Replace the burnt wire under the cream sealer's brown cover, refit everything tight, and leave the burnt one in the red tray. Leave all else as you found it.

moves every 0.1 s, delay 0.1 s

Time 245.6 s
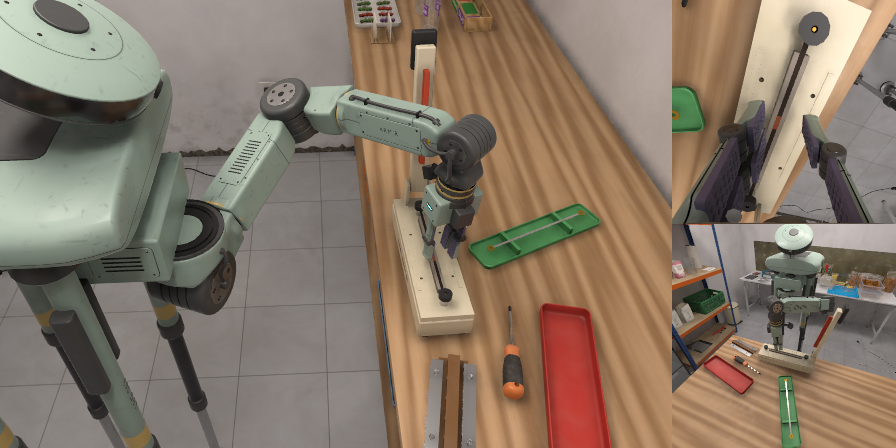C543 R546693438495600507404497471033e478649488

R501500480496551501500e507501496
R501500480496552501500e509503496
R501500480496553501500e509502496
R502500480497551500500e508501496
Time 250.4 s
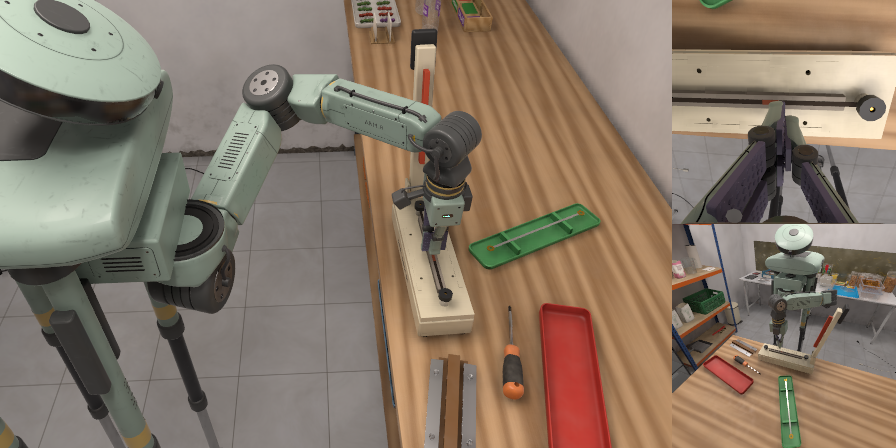C543 R542693448500600509507509401000e465644491

R490504561506500500500e472504509
R491510553506500500500e477507508
R495518532e487509506
R499523509
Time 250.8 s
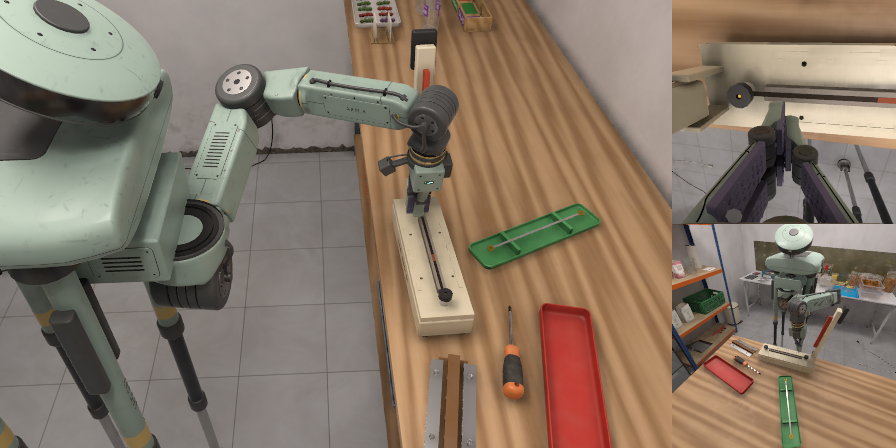C543 R539694470499599516507516402000e456646494

R500516500
R500505499
hold
hold
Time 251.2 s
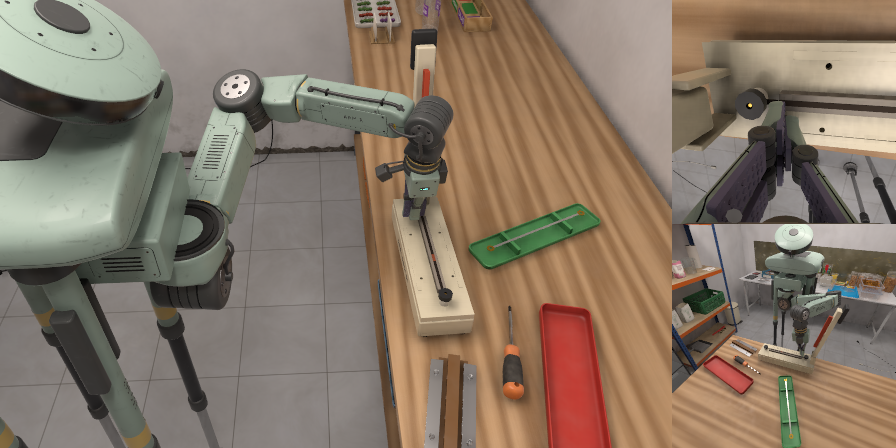C543 R538701473499598517507517402000e455649495

R500500500
R499500501
R499500504
R501500506
R509500505
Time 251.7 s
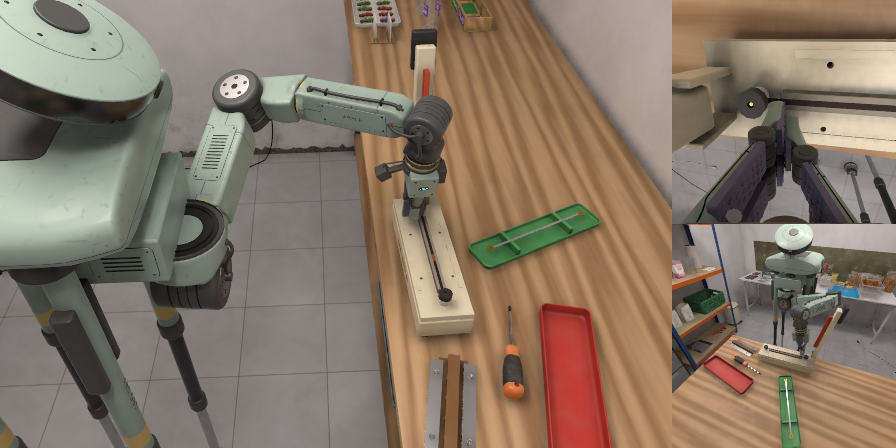C543 R538701474499598518507518402000e454649496

R518500503
R524501504
R523501503e520499495
R514500500
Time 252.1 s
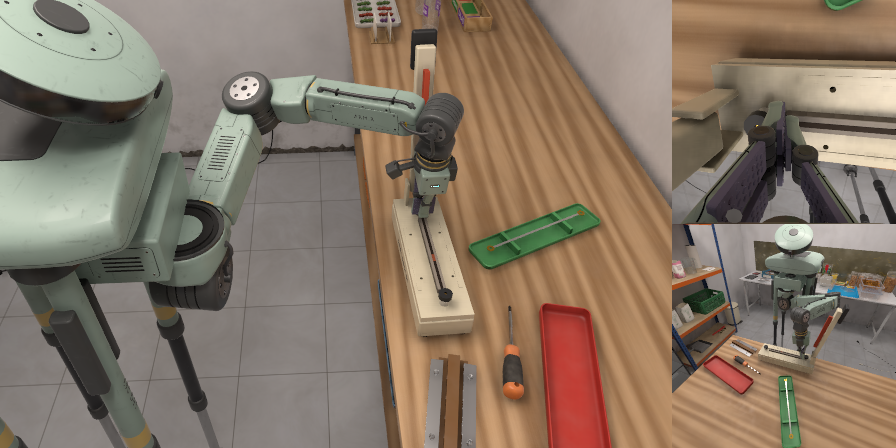C543 R544701475499599517507517402000e460650495

R503500497
R482500495
R466500496
R474500501500500500500e475497504
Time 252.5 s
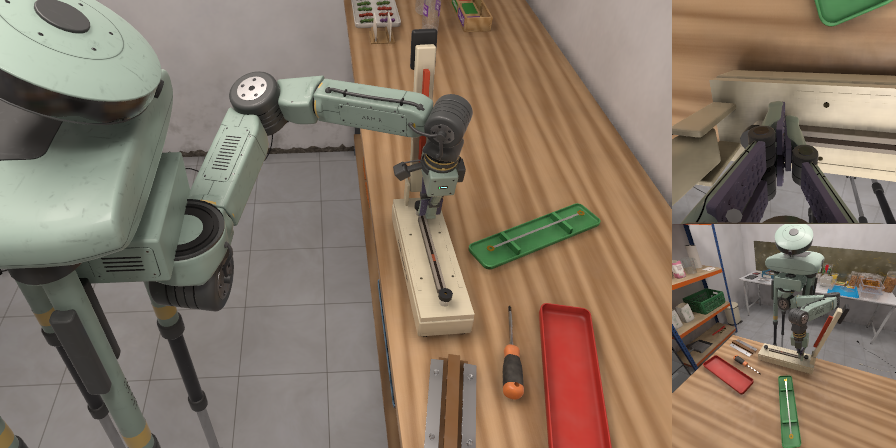C543 R545701474499598518507518402000e461650494

R492500505e492497500
R509500504
R519500503
R523501504
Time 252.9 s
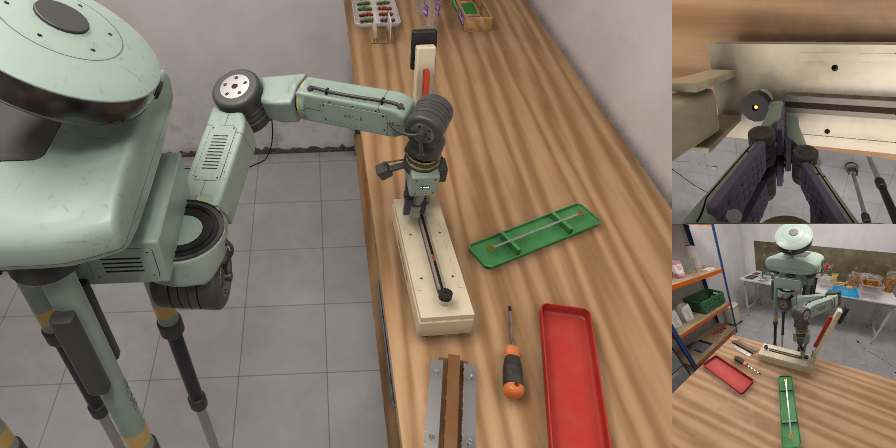C543 R541701474499598517507517402000e458649495

R522501503
R514501500
R503501497
R482500494e484496503
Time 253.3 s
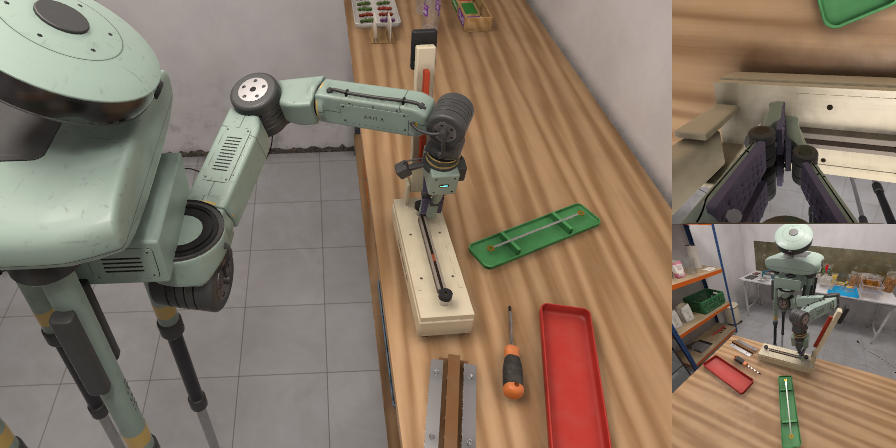C543 R548701475499598517507517402000e463650494

R467499496e470495505
R475499501
R492500505
R509501505
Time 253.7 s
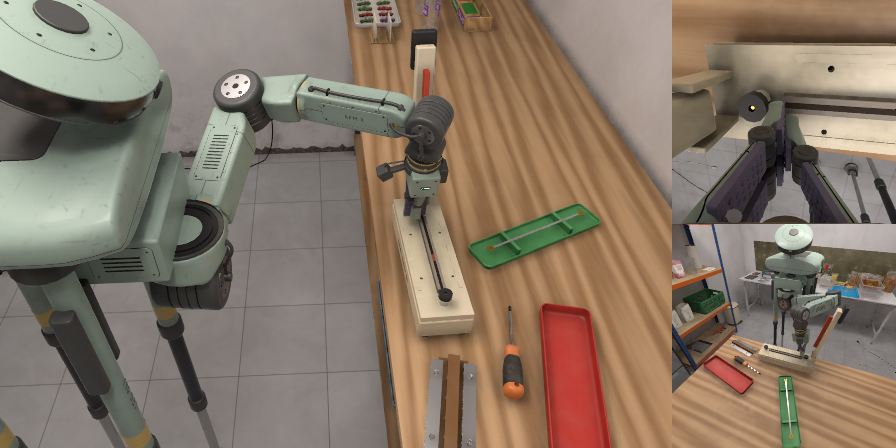C543 R538701474500598518507518402000e455649495

R518500503
R523500504
R522501503
R515501500
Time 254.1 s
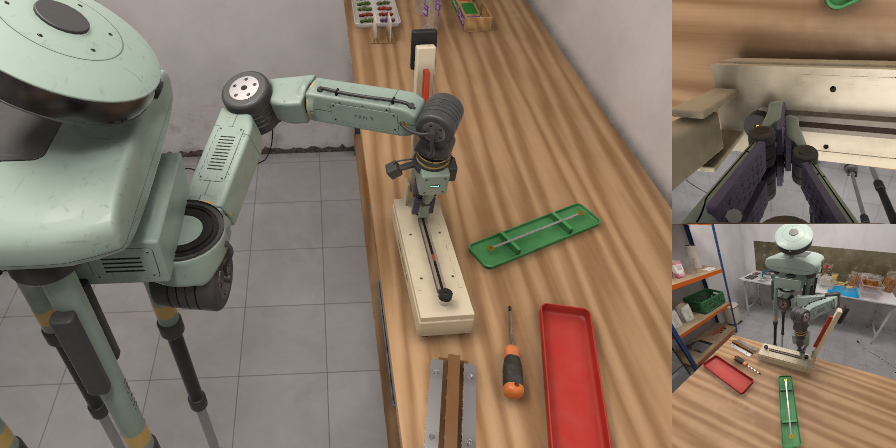C543 R544701475499599517507517402000e460650495

R504501497
R482500494e484496503
R466499496e469494505
R474499501
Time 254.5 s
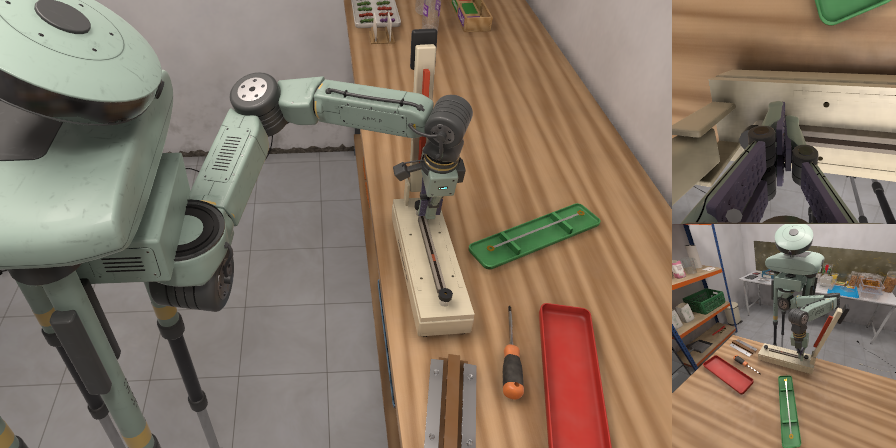C543 R544701474499598518507518402000e461650494

R493500505
R509501505
R518500503
R523500504
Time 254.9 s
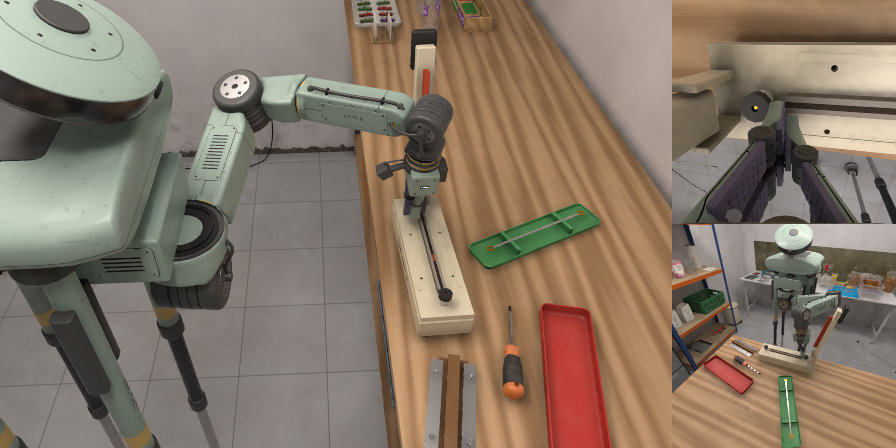C543 R539701474499598517507517402000e456649495

R523501503
R515501500
R503501497
R482500494e484496503
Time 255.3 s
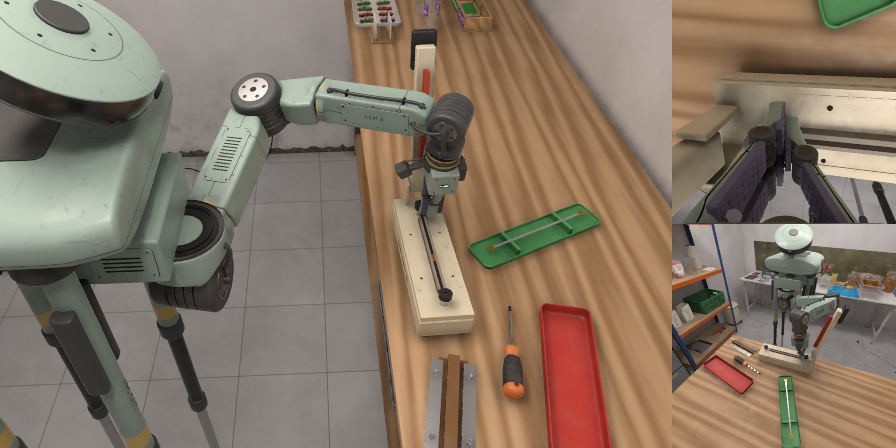C543 R548701475499598517507517402000e464650494

R466499496e469496506
R474499501e475497504
R492500505e491499501
R509501504
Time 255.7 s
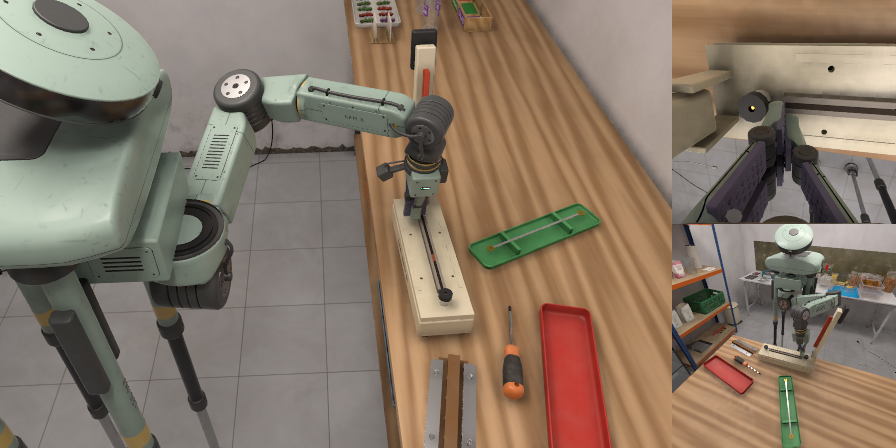C543 R538701474500598518507518402000e455649495

R519500503
R523500504
R522501503
R514501500
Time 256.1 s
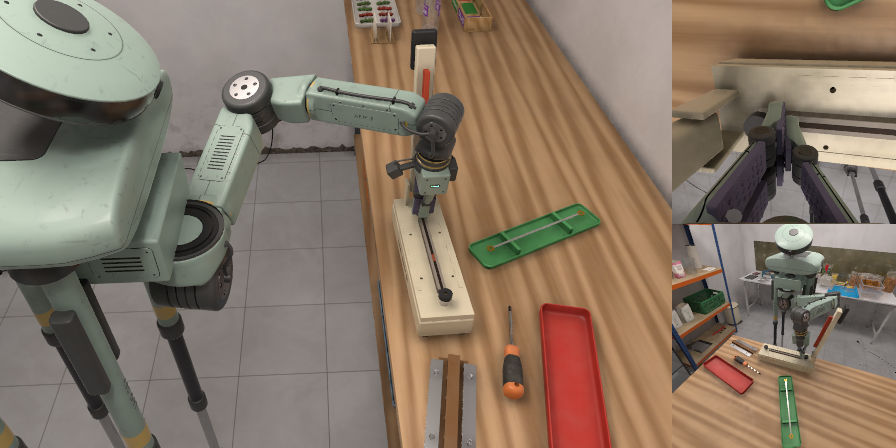C543 R545701475499599517507517402000e462650494

R503501497
R482500494
R466499496e469496506
R474499501
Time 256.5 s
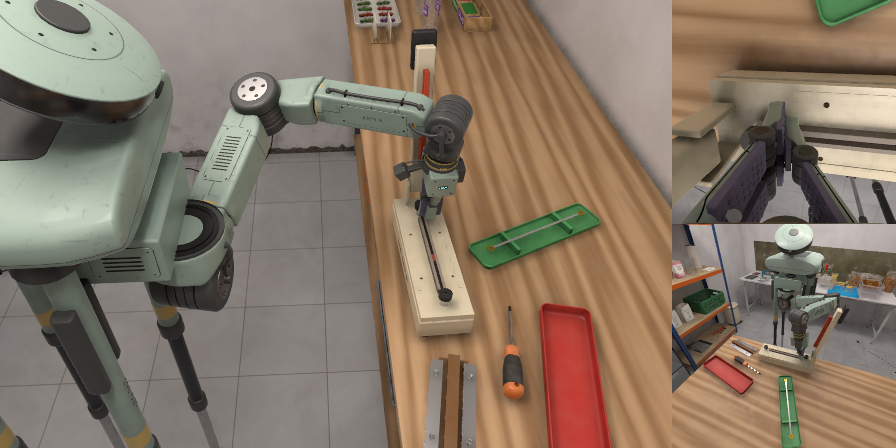C543 R545701474499598518507518402000e461650494

R492500505
R509501504
R518501503
R523501504
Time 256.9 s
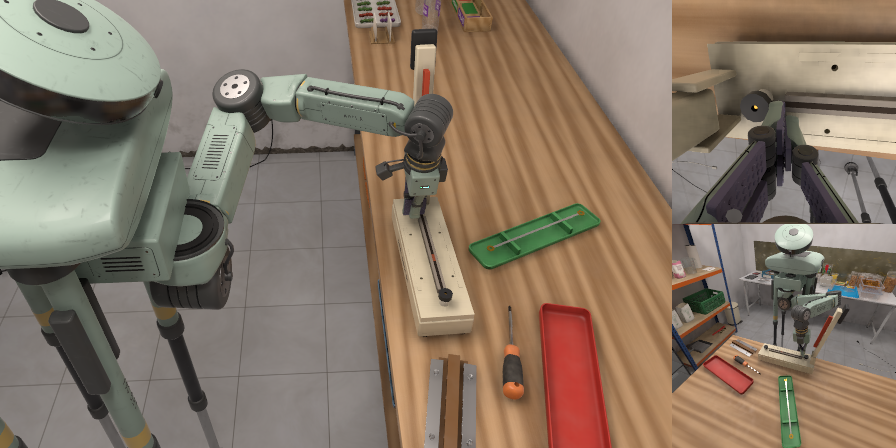C543 R539701474499598517507517402000e456649495

R522500503
R515500500
R503500497
R482500494e484495502
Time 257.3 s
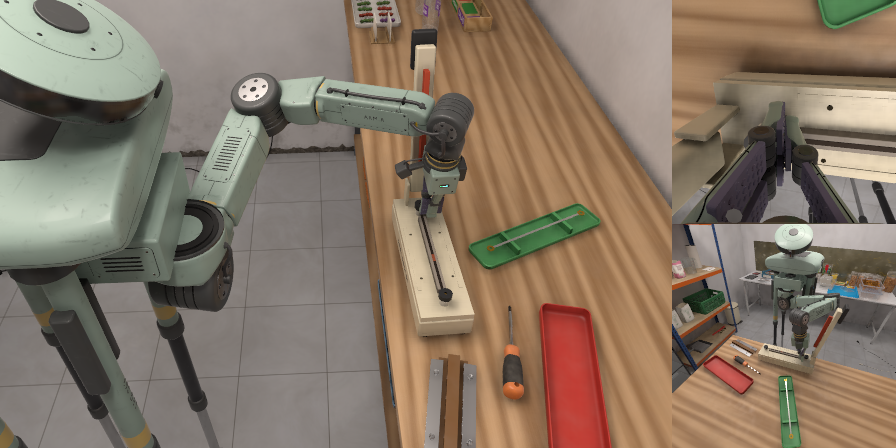C543 R548701475499598517507517402000e464650494

R467499496e469495505
R474499501
R491500505
R509501505
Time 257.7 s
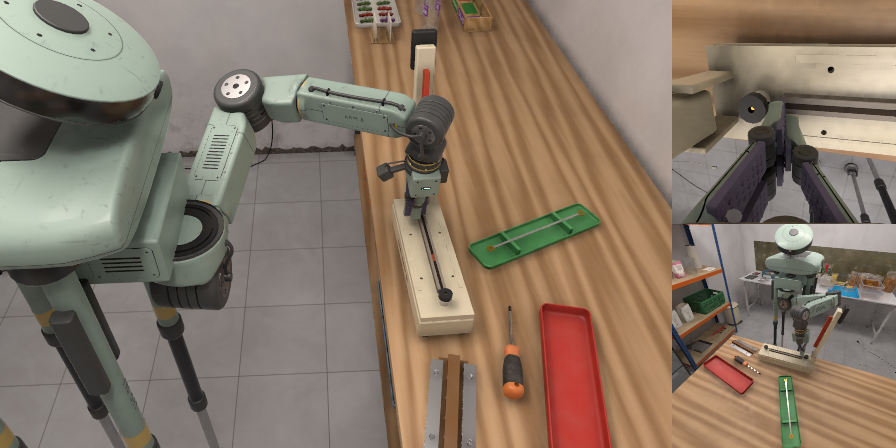C543 R538701474500598518507518402000e455649495

R519500503
R523500504
R522501503
R514501500e513498496
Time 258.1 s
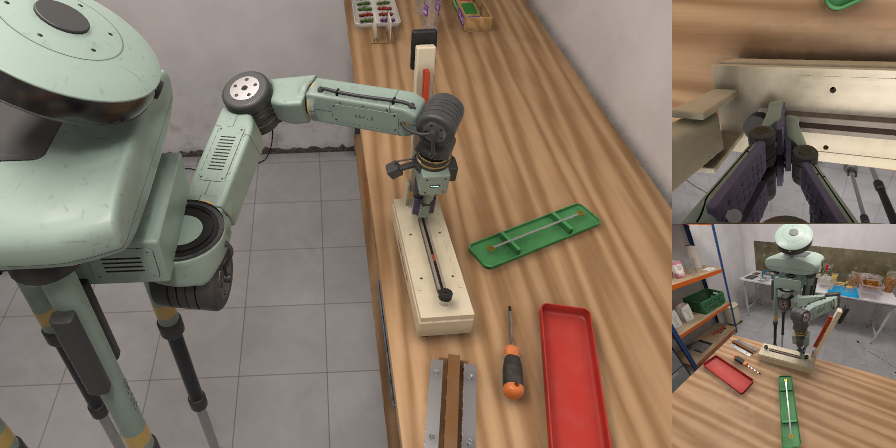C543 R544701475499599517507517402000e460650495

R506501497
hold
R500499498
hold
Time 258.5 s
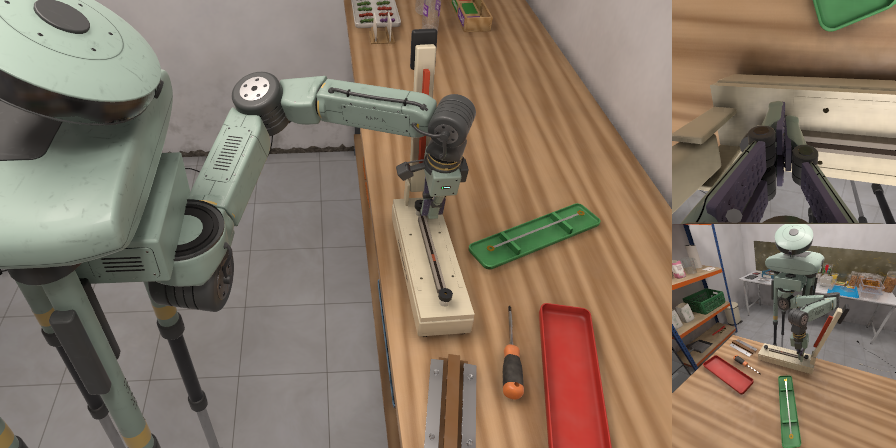C543 R548701474499598517507517402000e464649494

hold
R481500498
R465500498
R472500502e474498505
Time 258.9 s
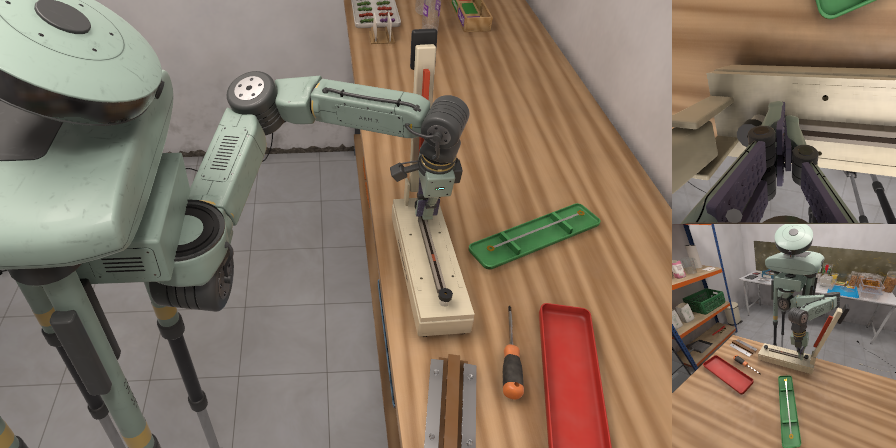C543 R543701473499598518507518402000e461649494

R491500505
R509501504
R519501503
R523500504
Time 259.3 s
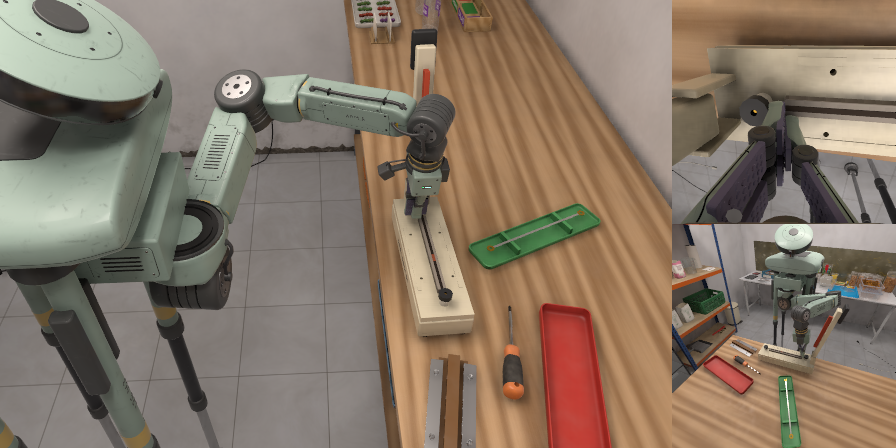C543 R540701474499598517507517402000e456649495

R522500503
R515500500
R504500497
R482500494e484496502
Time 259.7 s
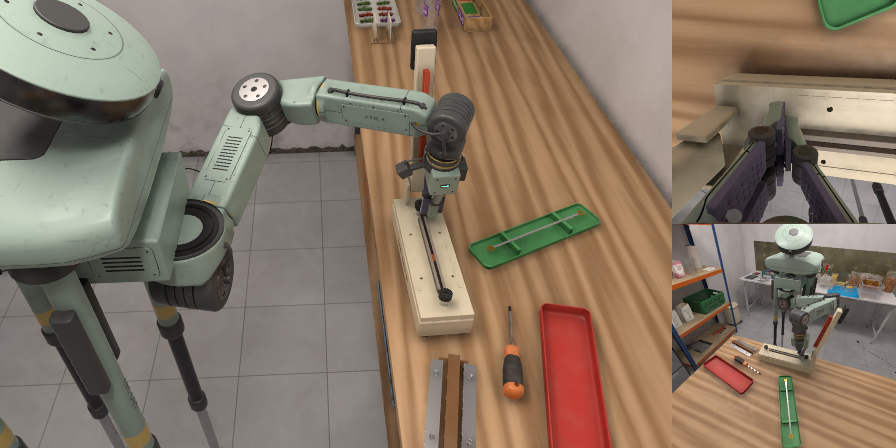C543 R548701475499598517507517402000e463650494

R466500496e469495505
R474499501
R492500505
R509501504
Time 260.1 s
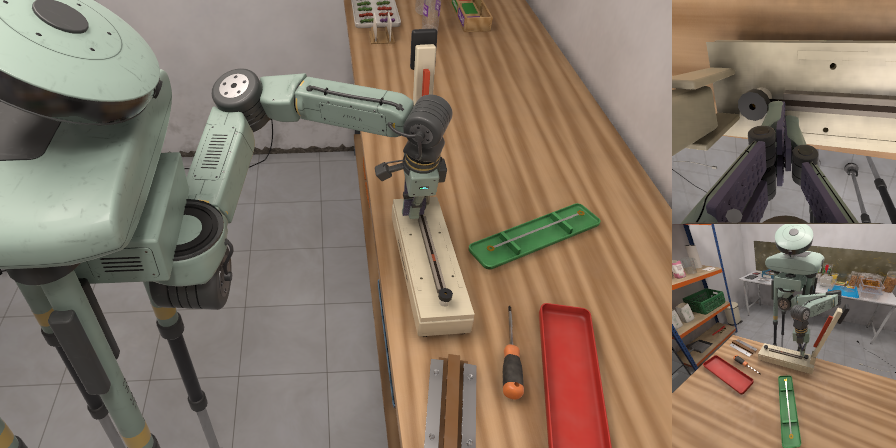C543 R538701474500598518507518402000e455649495

R518500503
R523500504
R522501503
R515501500
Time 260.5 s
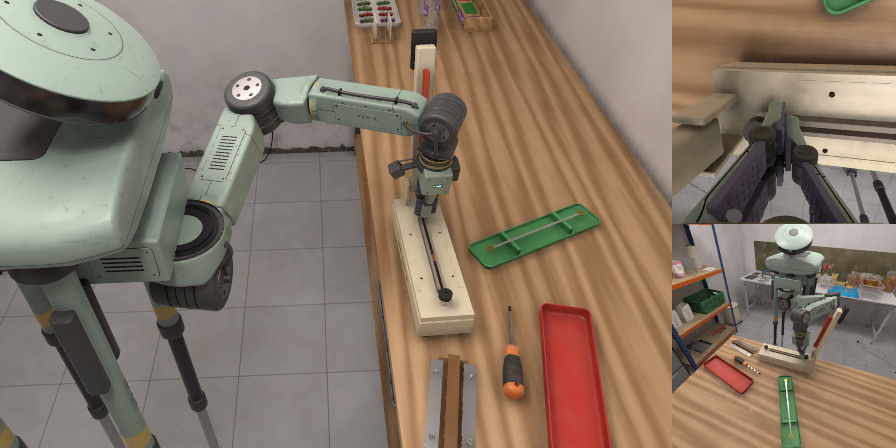C543 R545701475499599517507517402000e460650495

R503501497
R482500494e485495502
R466499496e469495505
R474499501
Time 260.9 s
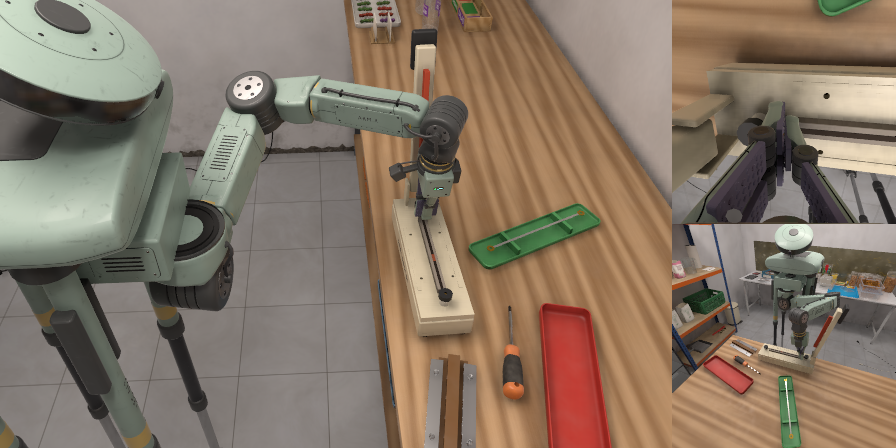C543 R542701473499598518507518402000e461649494

R492500505
R509500504
R519500503
R524500504
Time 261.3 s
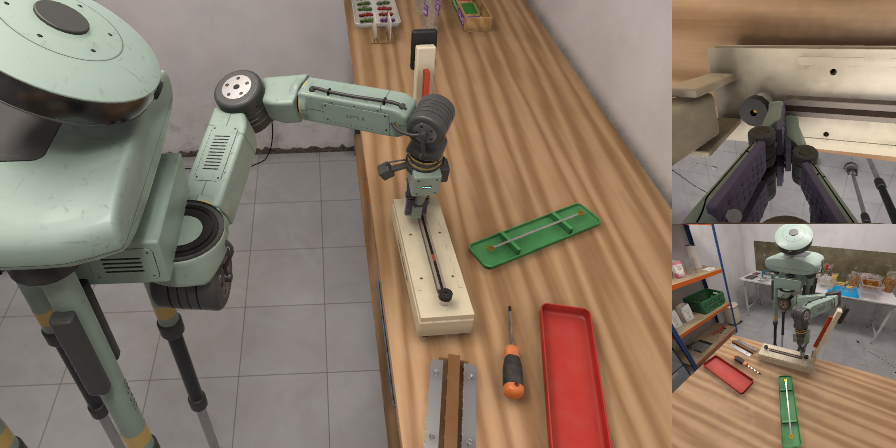C543 R540701474499598517507517402000e456649495

R522501503
R514501500
R503501497
R483500494e484496503
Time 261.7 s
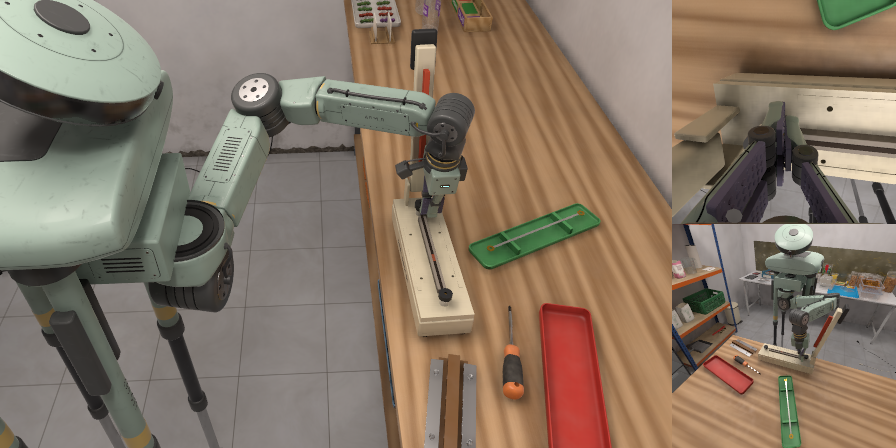C543 R548701475499598517507517402000e463650494

R467499496e470494505
R474499501
R491500505
R509501504
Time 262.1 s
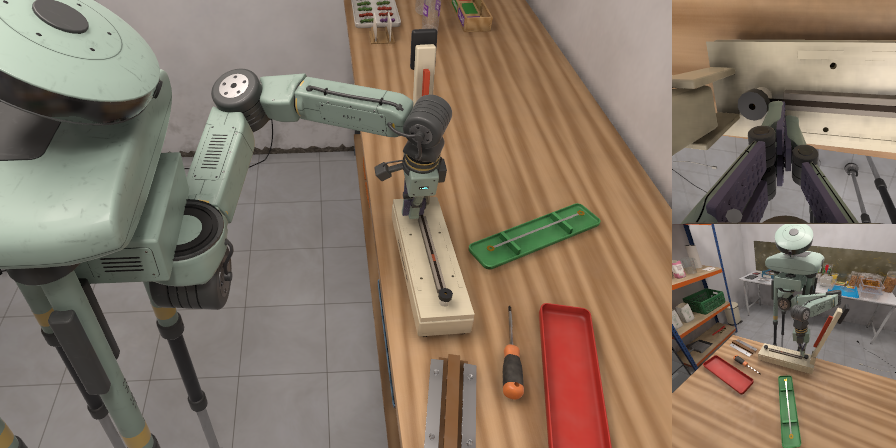C543 R538701474500598518507518402000e455649495

R519501503
R524501504
R522500503
R514500499
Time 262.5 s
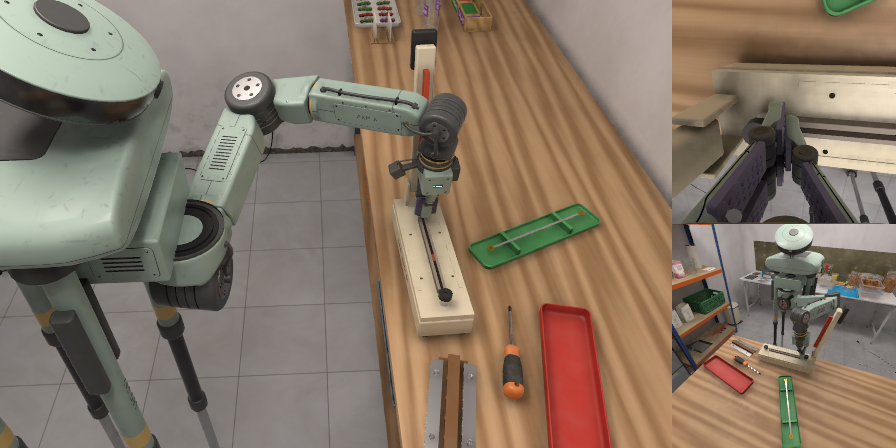C543 R546701475499599517507517402000e460650495

R502500496
R482500495e484495502
R467500496e469494505
R474499501e475499505
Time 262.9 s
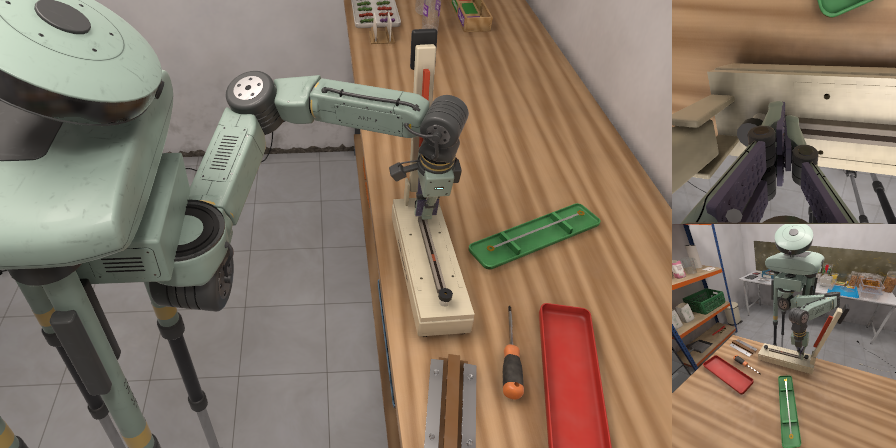C543 R542701474499598518507518402000e461649494

R492500505
R509501504
R519501504
R523501503
